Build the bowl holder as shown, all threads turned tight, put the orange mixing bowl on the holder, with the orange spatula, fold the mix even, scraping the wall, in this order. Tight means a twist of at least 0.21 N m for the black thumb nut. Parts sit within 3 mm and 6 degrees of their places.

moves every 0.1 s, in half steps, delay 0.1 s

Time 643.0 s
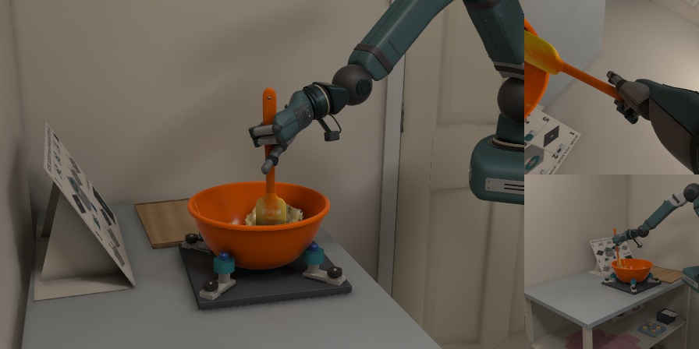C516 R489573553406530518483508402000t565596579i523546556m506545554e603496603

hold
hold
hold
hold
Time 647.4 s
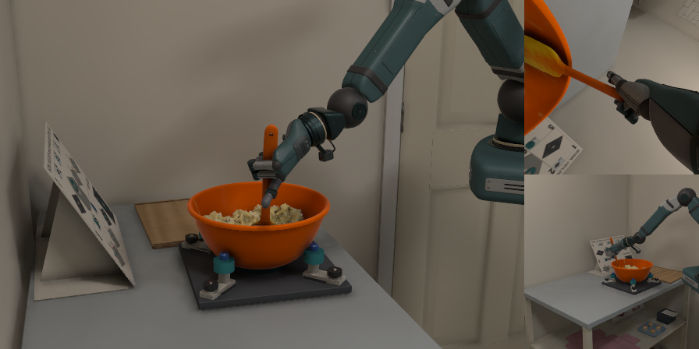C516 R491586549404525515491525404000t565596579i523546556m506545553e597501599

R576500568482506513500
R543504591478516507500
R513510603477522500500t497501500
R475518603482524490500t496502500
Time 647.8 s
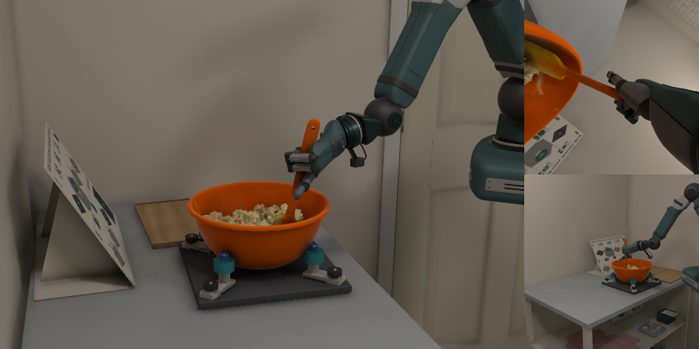C516 R505586563403519518484512402000t565596579i523547557m506545553e603495603

R447522599489526483500t495502500
R438520598496524482500t496502500
R446508595499522484500t499500500
R468480584502516492500t504497501
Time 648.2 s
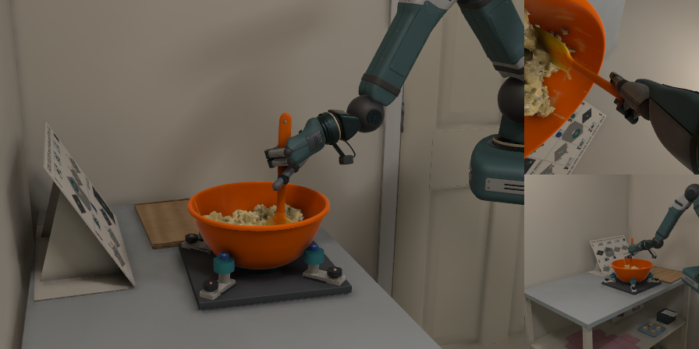C516 R495590585412532534467508406000t559599578i523547557m506545553e599496611

R481452568505512497500
R485428545
R483420522
R489444509503500501500
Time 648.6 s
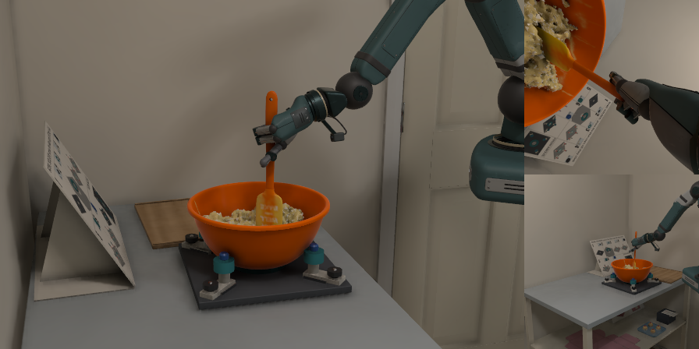C516 R491579594414533540461509408000t562598578i523547557m506545553e604493615

R496478505503500501500
Rt502499501
hold
hold
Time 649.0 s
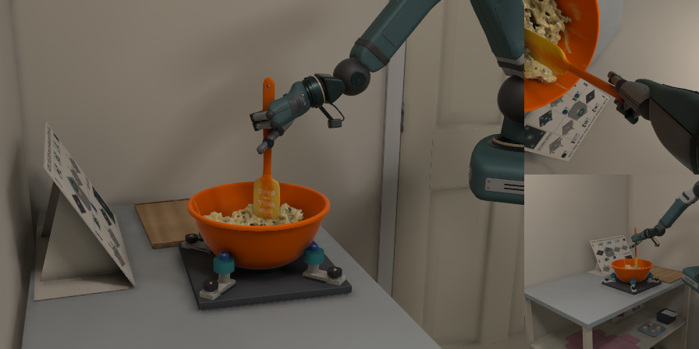C516 R490575595414532540461510408000t564596579i523547557m506545553e608491616

hold
hold
hold
hold
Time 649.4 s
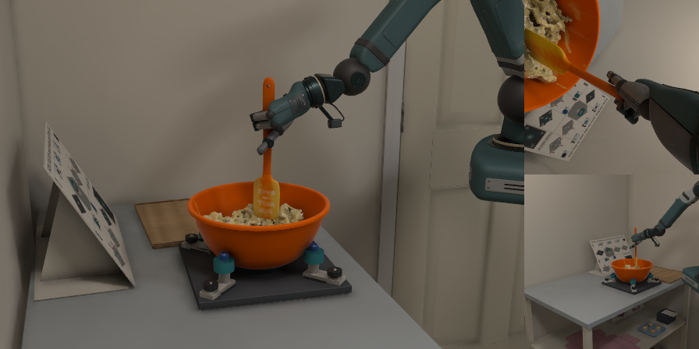C516 R491575595414532540461510408000t565596579i523547557m506545553e608491616

hold
hold
hold
hold
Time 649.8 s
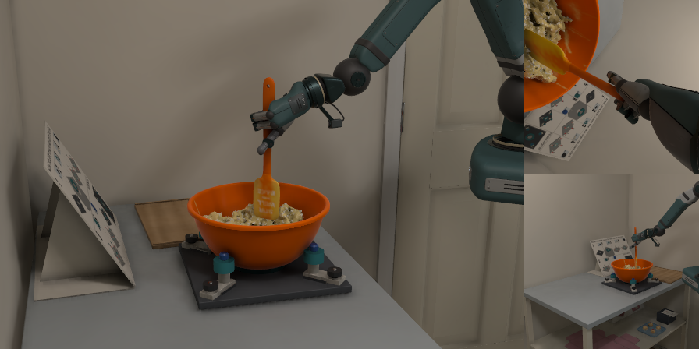C516 R491575595414532540461510408000t565596579i523547557m506545553e608491616

hold
hold
hold
hold
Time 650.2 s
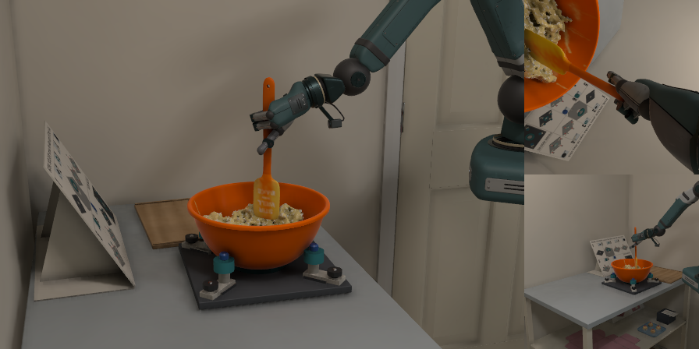C516 R491575595414532540461510408000t565596579i523547557m506545553e608491616

hold
hold
hold
hold
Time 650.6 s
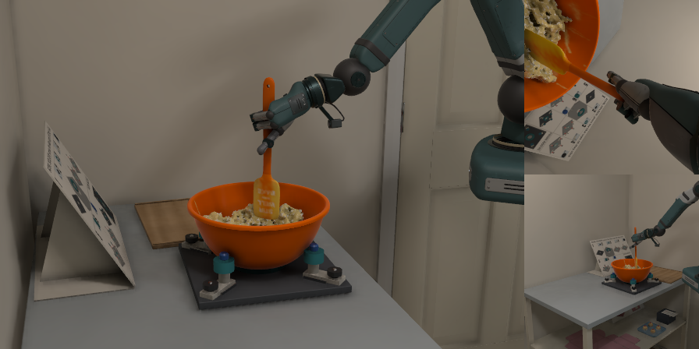C516 R491575595414532540461510408000t565596579i523547557m506545553e608491616

hold
hold
hold
hold
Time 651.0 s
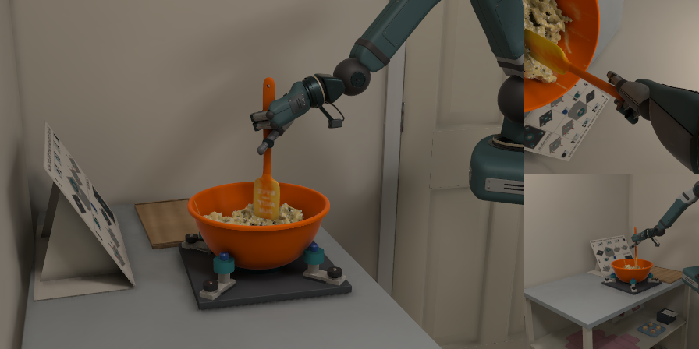C516 R491575595414532540461510408000t565596579i523547557m506545553e608491616

hold
hold
hold
hold
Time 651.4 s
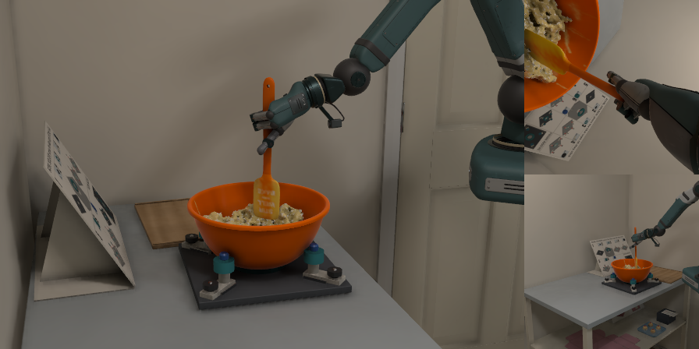C516 R491575595414532540461510408000t565596579i523547557m506545553e608491616

hold
hold
hold
hold
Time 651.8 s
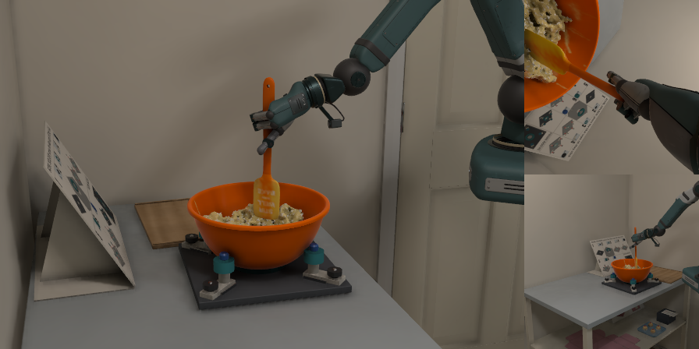C516 R491575595414532540461510408000t565596579i523547557m506545553e608491616

hold
hold
hold
hold
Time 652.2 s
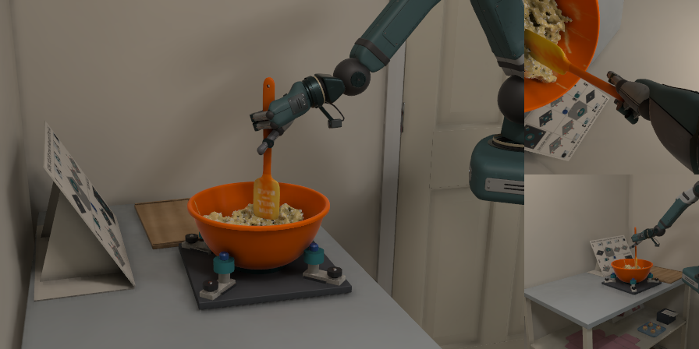C516 R491575595414532540461510408000t565596579i523547557m506545553e608491616

hold
hold
hold
hold
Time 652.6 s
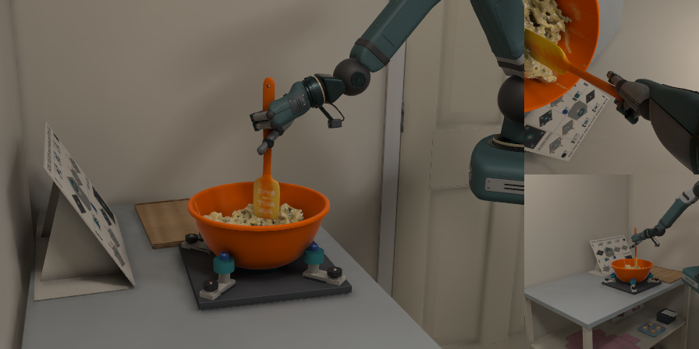C516 R491575595414532540461510408000t565596579i523547557m506545553e608491616

hold
hold
hold
hold
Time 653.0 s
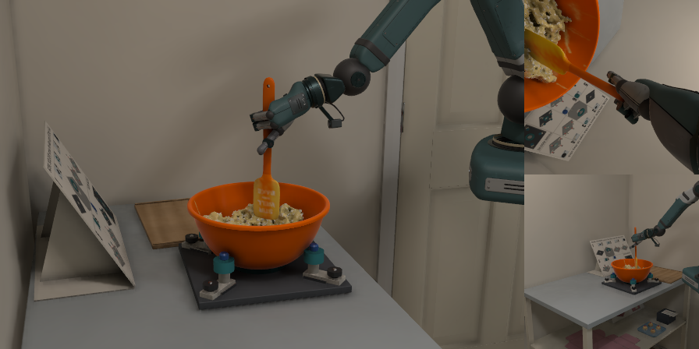C516 R491575595414532540461510408000t565596579i523547557m506545553e608491616

hold
hold
hold
hold
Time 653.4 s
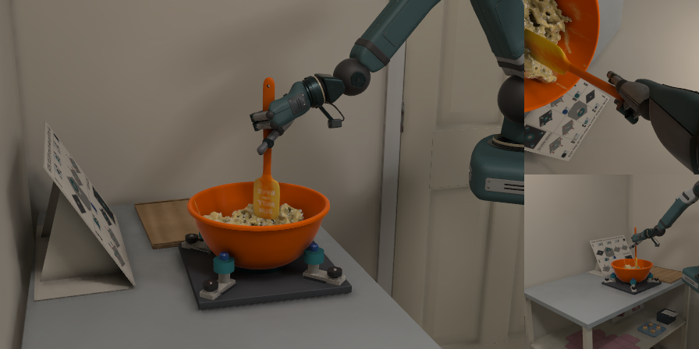C516 R491575595414532540461510408000t565596579i523547557m506545553e608491616

hold
hold
hold
hold
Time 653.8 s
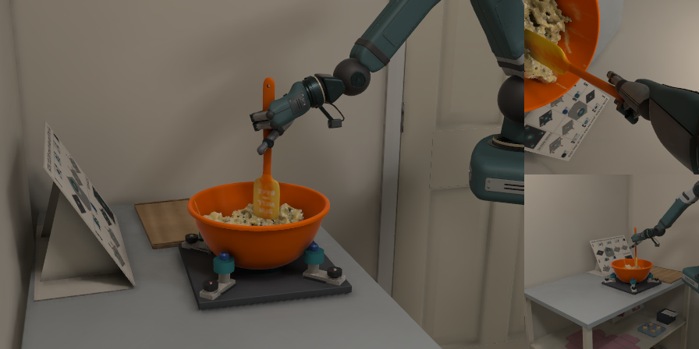C516 R491575595414532540461510408000t565596579i523547557m506545553e608491616

hold
hold
hold
hold
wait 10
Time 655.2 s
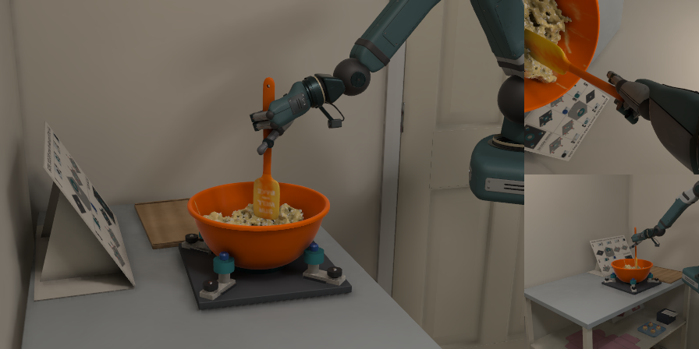C516 R491575595414532540461510408000t565596579i523547557m506545553e608491616

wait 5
R526494474497496502500
R553492448490490504500
R567490434492486505500
R565492431493484507500
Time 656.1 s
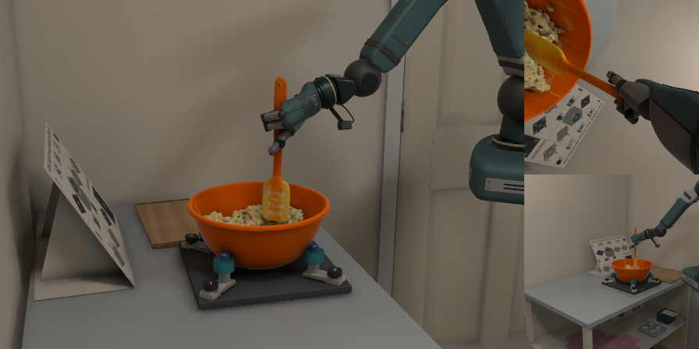C516 R497573588412532535465506407000t565596579i523547557m506545553e611489615

R562496426494482509500
R558504419496480509500
R537522413507478512500
R509542409520478513500
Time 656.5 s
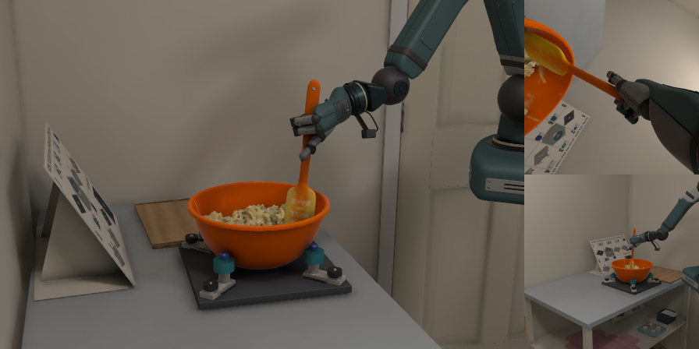C516 R510573572406526523477502403000t565596579i523547557m506545553e616487613

R477548406526478507500
R456538407525482499500
R435528418521488492500
R419522435515496486500
